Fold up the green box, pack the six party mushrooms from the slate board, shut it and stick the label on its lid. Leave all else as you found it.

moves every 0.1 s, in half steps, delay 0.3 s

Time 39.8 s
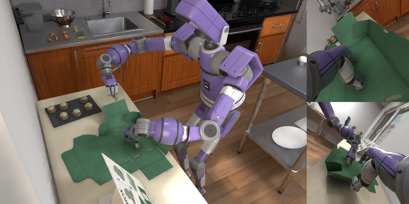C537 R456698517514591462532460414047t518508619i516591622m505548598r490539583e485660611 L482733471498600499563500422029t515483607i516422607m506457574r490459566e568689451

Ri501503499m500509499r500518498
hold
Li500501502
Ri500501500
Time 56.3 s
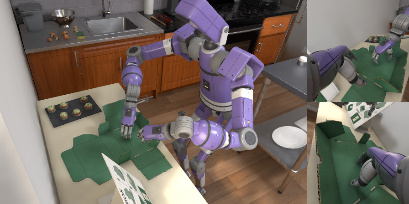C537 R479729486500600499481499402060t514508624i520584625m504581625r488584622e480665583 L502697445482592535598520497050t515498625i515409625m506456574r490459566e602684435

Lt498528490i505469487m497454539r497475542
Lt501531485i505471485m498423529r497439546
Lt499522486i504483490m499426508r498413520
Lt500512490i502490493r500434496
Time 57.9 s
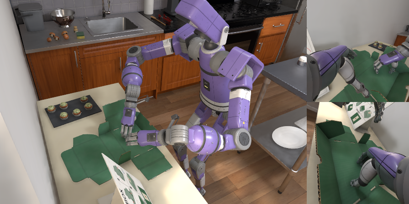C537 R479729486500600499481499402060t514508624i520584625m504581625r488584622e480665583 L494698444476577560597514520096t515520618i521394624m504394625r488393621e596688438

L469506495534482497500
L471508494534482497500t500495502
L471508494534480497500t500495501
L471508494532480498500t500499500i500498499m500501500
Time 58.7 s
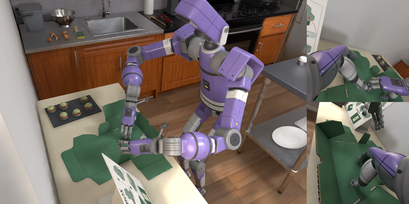C537 R479729486500600499481499402060t514508624i520584625m504581625r488584622e480665583 L482699444460544580588493547093t515509624i521401626m504399625r488398622e589693445

L478526495523486498500
L480538496517490499500
L485550496510494498500
L488562494506496499500
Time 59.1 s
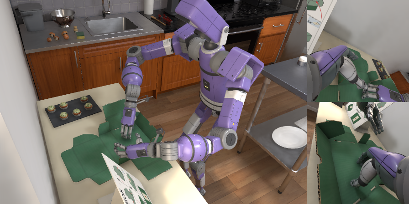C537 R479729486500600499481499402060t514508624i520584625m504581625r488584622e480665583 L477702443452529583583483554092t515507624i520403627m504398625r488398622e587696448

L492562493
L496544495
L496518497
L497504499499500498500
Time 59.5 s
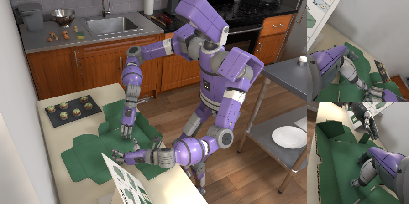C537 R479729486500600499481499402060t514508624i520584625m504581625r488584622e480665583 L475713442450525583581479555092t515508624i520403627m504398625r488398622e584698452

hold
hold
hold
hold
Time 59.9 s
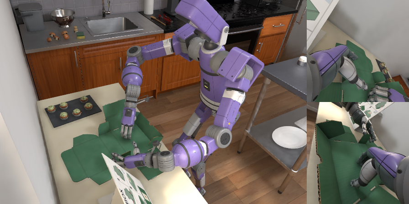C537 R479729486500600499481499402060t515508624i520584625m504581625r488584622e480665583 L475715442450525583581479555092t515508624i520403627m504398625r488398622e583698453

hold
L506502504
L513502509
L517496512
L516486510
L516480510
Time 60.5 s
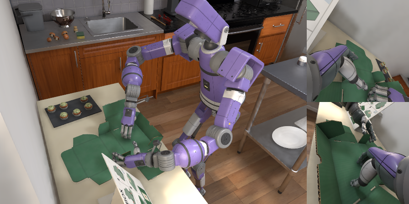C537 R479729486500600499481499402060t514508624i520584625m504581625r488584622e480665583 L476715443450526583581479555092t515508624i520403627m504398625r488398622e586699453

L519478513
L521478517r500504501
L526480517r500506502
Rt501505500 L527482520r500508502
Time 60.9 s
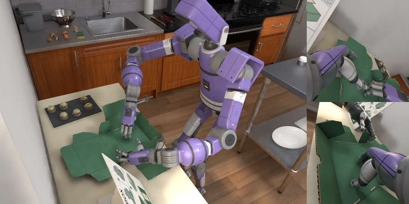C537 R479729485500600499481499402060t514508624i520583625m504581625r488584622e480665583 L480711446450526583581479555092t515508624i520403627m504398625r487394620e591701452

L527486520r500509502
L531490523r500510503e540502496
L532494525r499511503
Rt501505501 L521500517
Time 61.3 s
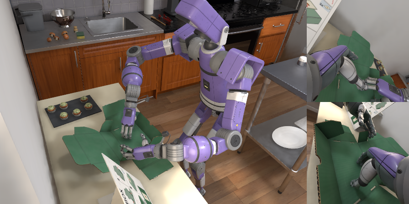C537 R480729485500600499482499402060t514507624i521583625m504581625r488584622e480665583 L485707449450526582581480556092t515508624i520403627m504398625r488393620e597702452

Lr498510502
L501508502
hold
Rt501506500 L502506504t500503500i501494498m500498500r497503501
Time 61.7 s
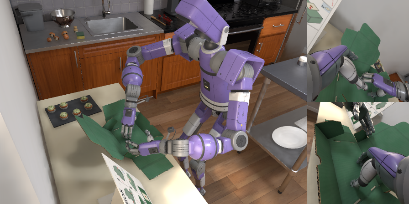C537 R480729485500600499482499402060t514507624i521583625m504581625r488584622e480665583 L490705452449526582581480556092t515508624i520403627m504398625r489399622e603702452

L515506513502502499500t500508498i501488496m500492499r497498500
L529506524500504500500t500512494i500484493m500487495r496489497
L542510533498506501500t500514492i500480489m500486492r496485493
L543516535499508503500t501517490i500482488m500483488r496483489
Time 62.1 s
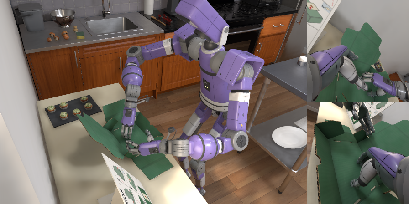C537 R480729485500600499482499402060t514507624i521583625m504581625r488584622e480665583 L491705453450525583581481555096t515511623i521400626m504396625r489397621e604702452

L541522531499508503500t497517488i500483486m500484488r496482486
Rt501505501 L536526529500508504500t500511491i500488490m500488491r496488489
L526526523498506505500t500505494i500493494r494491491
L518524518498506505500r493496495
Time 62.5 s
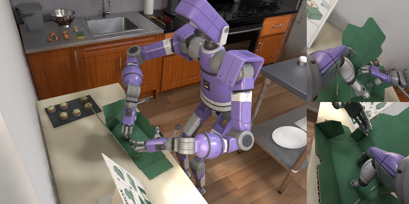C537 R480729485500600499482499402060t514508624i521583625m504581625r488584622e480665583 L499706460453526584584486552096t515531613i521377613m504375613r489373608e613704455

Rt501506500 L513520514500506504500r493499498
L510520511500506504500r492499499
Rt501507500 L506518508499502503500r492501501
L504518509500500504500r492502502
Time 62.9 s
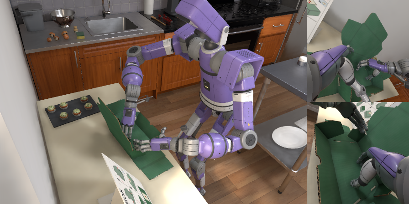C537 R480729485500600500482500402060t514508624i521583625m504581625r488584622e480665583 L504709464455526585587493549096t515536607i521370607m504369608r490363597e617706458

L502518510498500505500r491504504
Rt501506500 L502522510497500508500r492505505
L502522508496500511500r492505505
L501524506495500513500r493505505
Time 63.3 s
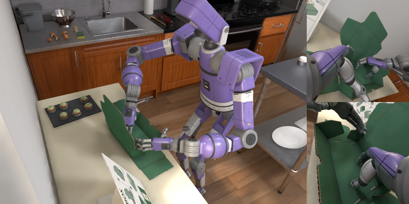C537 R480729486500600499482499402060t514508624i521583625m504582625r488584622e480665583 L506711466454527585588500548096t515536606i521370607m504369608r488363597e618707462

Rt501505501 L500526504494500516500r494505505
L501528502492500520500r495506506
L497530499491500522500r495507506
L494530496491500522500
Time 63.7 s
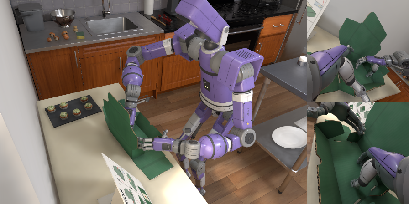C537 R480729486500600499482499402060t514508624i521583625m504581625r488584622e480665583 L506714467451526583587514547096t515536606i521370607m504369608r486366601e619710467

Rt501506500 L493524499494500512500t498500500r496505504
Rt501507500 L491520500499500503500r497504503
Ri500498500 Lt493499500
L492516502t491499501r498503502
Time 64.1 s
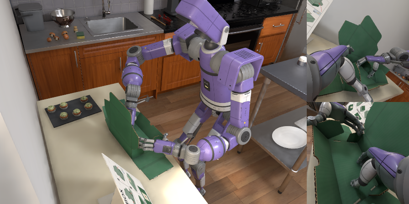C537 R480729486500600500482499402060t514508624i521583625m504582625r488584622e480665583 L507716467447525581584529546096t523537606i521370607m504369608r485370605e616713473

Lt489498501
Rt501506500 Lt488498501
Lt486498501
Lt486498501r497502501
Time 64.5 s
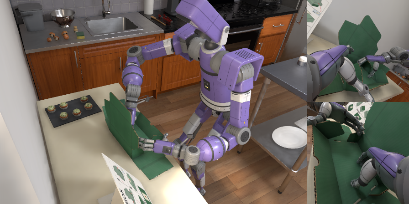C537 R480729486500600499482499402060t514508624i521584625m504582625r488584622e480665583 L507717467448525581584529545096t524538605i521370607m504369608r487370605e616713473

Rt501505501i500499501 Lt485497501r498502501
Lt483497501
Ri500499500 Lt482497501
Rt501506500i500498500 Lt481497501
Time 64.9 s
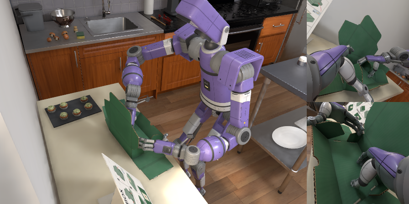C537 R480729486500600499482499402060t514508624i521583625m504582625r488584622e480665583 L507717467448525582585528545096t522537606i521370607m504369608r487370605e616713473

Rt502508500i500497500m500499500 L491516500499500503500t481497500
L494518496498506505500t481497500
L498518492498512505500t481497500
Rt501507500 L497516495500510509500t491498500
Ri500498500 L498514496499504507500t508501500
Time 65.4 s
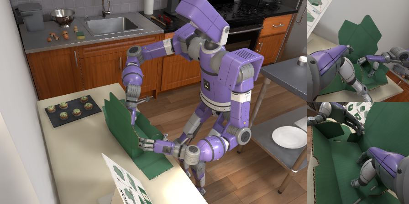C537 R480729486500600499482499402060t514508624i521584625m504582625r488584622e480665583 L507717467449526582585529543096t512536606i521370607m504369608r488369604e616712472

Rt501507500 L497514499501500506500t512502500r495502501
Rm500501500 L496512500500498504500t511502500
Rt501506500i500499500 Lr494501501
hold
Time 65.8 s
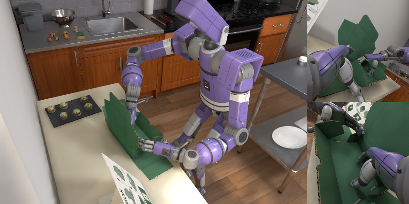C537 R480729486500600499482499402060t514508624i521583625m504581625r488584622e480665583 L507719466451525584585535539096t510536606i521370607m504369608r489370605e613713473

hold
Rt501505501
L492508497505498496500t500495505i500506505m500506505r498506506
L487506495504494494500t500489509i500511509m500512509r499511510
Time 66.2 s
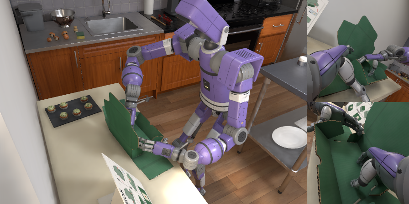C537 R480729486500600499482499402060t514508624i521584625m504582625r488584622e480665583 L507719466450525583584537539096t515537606i521370607m504369608r488369604e612713473

L483506492506492493500t500489509i500512510m500513510r499513510
Rt501506500 L485506492505492491500t500494506i500512509m500512509r497515510
Rt501507500i500498500 L483506492505494491500t500500499i500500499m500499499r496506504
L484508494506494493500t500501498i500498497
L485510492507494492500t501497500i500502500m499501499r495503502
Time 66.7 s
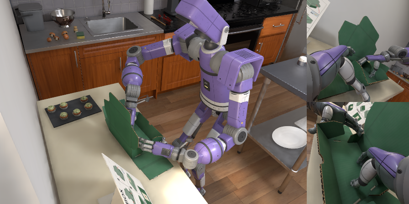C537 R480729486500600500482500402060t514508624i521583625m504582625r488584622e480665582 L505718465447524582583535543096t515529613i521381616m504381618r492377612e612713473

L484510490t501492505r495507504
Rt501506501 L484512490506496493500i500504503
L484514490
L485514492
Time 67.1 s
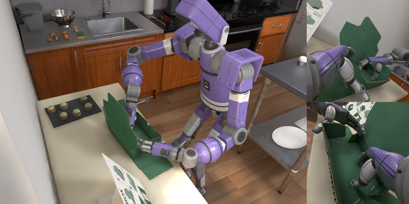C537 R480729486500600500482500402060t514508624i521584625m504582624r488584622e480665583 L503717463445525580582533546096t514529612i521384617m505382617r494382615e611713473

Rt501506500 L488514494505498491500t500497501
Rt501507500m500499501 L493516494t500496501i500502501m498501501r492504503
Rt501508500i500496501 Lt500496502m498502502r492505503
Lt500496502i500503502
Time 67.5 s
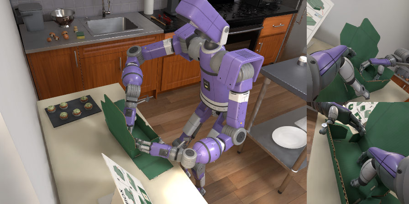C537 R480729486500600500481500402060t514509624i521584625m504582625r488584622e480665582 L501717462444525579582533547096t515524616i521386619m506385619r495385617e610713472

Ri500497500 Lt500496502i500503502m498503502r492506503
Rt501507500 Lt501494502i500504502m498504502r492506503
Lt501493503i500505502m498505502r492506504
Lt501493503i500505502
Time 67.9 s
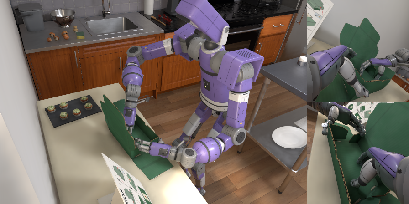C537 R480729486500600499481499402059t514509624i521584626m504582625r488584622e480665583 L501717462444525579582533547096t514520618i521389620m506386620r495386618e610713472

Rt501506500i500499500 Lt501492503i500504502m498504502r492505503
Rt501505500m500500501 Lt500491503i500504502m498504502r492505502
Lt500491502i500505502m498505502r492505502
Rt501504500m500501500 Lt501493503i500505503m498507503r492507501
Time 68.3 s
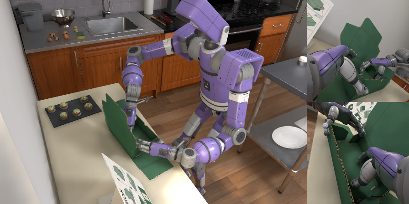C537 R480729486499600500481499402059t514508624i521583625m504582625r488584622e480665583 L501717462444525579582533547096t515515620i521394623m506390622r495390620e610713472

Ri500500501 Lt501497501i500502501m498505502r492507501
Lt500499501i500499501
Lt501500500i500498499m498501500
Lt500501500i500498499m498500500r493503501
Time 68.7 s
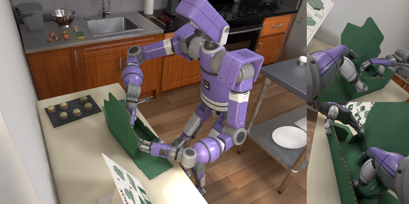C537 R480729486499600499481499402059t514508624i521583625m504582625r488584622e480665583 L502717462444525579582533547096t515511622i521399626m506395625r495396621e610713472

R498524505t501509500i500498499m500497500r500494500 Lt500501500i500498499
R498506505502498499500t502519499i500492499m500494500
R497476508500494500500t503529496i500485499m500491499e493478512 Li500494498m498500500
R494434510496486500500t503532493i499483498m500490498r500497500e489456523 Lt501500499
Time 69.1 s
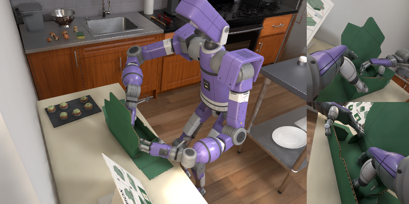C537 R480729486500600499482499402060t514508624i521583626m504583625r488583622e480665583 L501717462444525579582533547096t515513622i521401626m506395625r495397620e610713472

R488404512492478502500t501521495i499486498m500490499e489444532
R485402520489474501500t498484504i500505501m500501501 Lt500499500i501497499r493505502
R480418532488474499500t498477506i501510502m500504502 Lt499499501
R476446533488478497500
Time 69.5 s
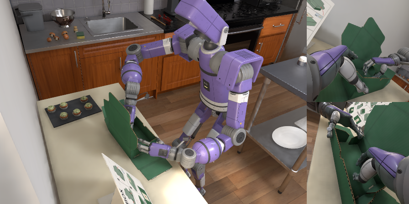C537 R479720487500600497488497401016t517539619i520567624m504572623r488577622e479658587 L501717461444525579582533548096t516515621i520399626m506394625r494396620e610713472

R485480520
hold
hold
R499502498500500500500 L499502498500500500500
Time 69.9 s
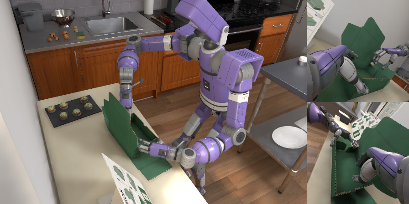C537 R475706493501599489504489401040t515520624i521575625m504575625r488576622e479653596 L501717462444525579582533548096t515515621i521399626m506394625r494396620e610713472

hold
hold
Lm499501500
hold
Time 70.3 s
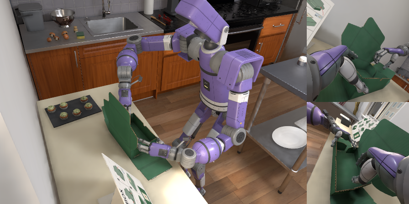C537 R475706493501599489505489401041t515519624i521575625m504575625r488576622e479653596 L501716461444526578581535547096t515515621i521399626m505395625r491397621e610713472

R498500501
R491494513497494499500 L498516501507500492500
R480484532492488497500 L501524502510500489500
R466480554487480495500 L502526504510500489500
R456478570482474495500
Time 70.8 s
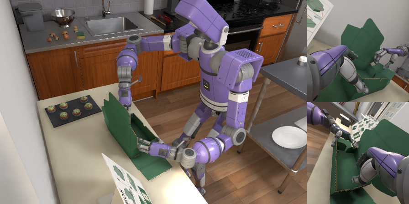C537 R475705494501599489505489401041t515519624i521575625m504575625r488576622e479653597 L501716461444525579581534547096t515515622i521399626m504395625r491398621e610713472

R449478575480470494500
R446478578478470495500
R444486578478470495500
R444498578477472493500
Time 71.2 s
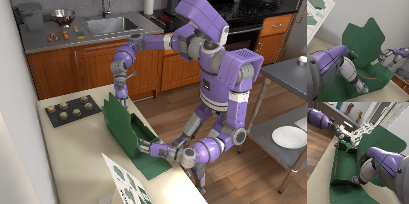C537 R468700505506598479519478404041t515519624i521575625m504575625r488576622e483655608 L501717461444525579582531548096t515514622i521398626m506394625r495395620e610713472

R439514577477474489500e502520495
R439528577476476487500e495524476
R448540562477480489500e492530460
R461552545480484490500 Lr493506502
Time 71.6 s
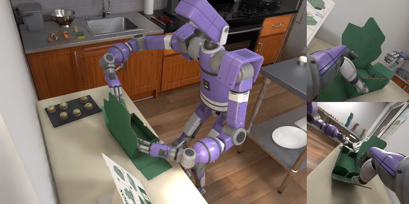C537 R458698521515592465537462415041t515519624i521575625m504575625r488576622e485658612 L501717461444525579582532548096t515514622i521398626m506394625r495395620e610713472

R482560518484490490500
R497566499489496492500
R505550491495498494500
hold
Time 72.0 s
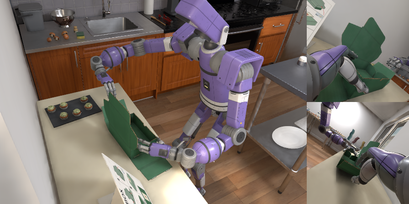C537 R449705532527584453543445428041t515519624i521575625m504575625r488576622e484665603 L501717462444525579582532548096t515514622i521398625m506394625r495395620e610713472

hold
hold
hold
hold
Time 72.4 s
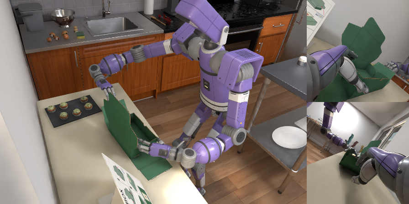C537 R450713531531580449542441431041t515519624i521575625m504575625r488576622e484669599 L501717462444525579582532548096t515514622i521398625m506394625r495395620e610713472

hold
R507506477494500496500e508524489
R517506457488500493500e510536480
R529506444484500490500e513538481
R532494445484500490500e516532488
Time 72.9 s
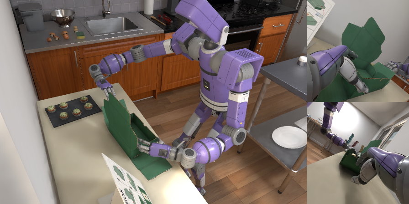C537 R450712530531580449541440432041t515519624i521575625m504575625r488576622e485670598 L501717462444525579582532548096t515514622i521398625m506394625r495395620e610713472

R534496446487500491500
R537494443490500494500
R538496440494502496500
R538498440
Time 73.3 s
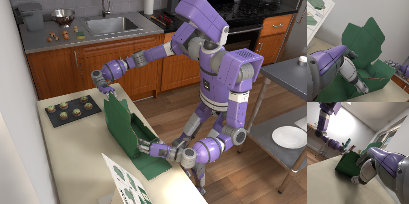C537 R457712519537572441537430439041t515519624i521575625m504575625r488576622e487677595 L501717462444525579582532548096t515514622i521398625m506394624r495395620e610713472

R537504443
R534506446
R527508459505500502500
R519508469510500506500i500504501e495494498
